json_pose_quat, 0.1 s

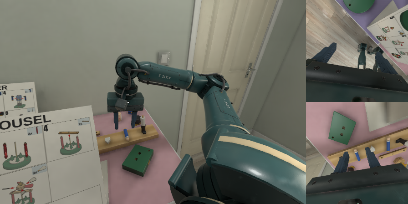R 380 -279 152, 15 5 -99, 56 82 12, 47. L 429 307 278, 0 0 -100, 0 -100 0, 110. Base. Head -52 25. Camera 86 -72 403, 56 -71 -42, -78 -62 0
{"right": {"position": [0.380, -0.279, 0.152], "rotation": [0.063, 0.296, 0.952, 0.043], "gripper": 0.047}, "left": {"position": [0.429, 0.307, 0.278], "rotation": [0.000, -1.000, 0.000, 0.000], "gripper": 0.110}, "base": [0.000, 0.000, 0.000], "head": [-0.902, 0.434]}

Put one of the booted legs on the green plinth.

{"right": {"position": [0.397, -0.271, 0.165], "rotation": [0.056, 0.371, 0.926, 0.046]}}
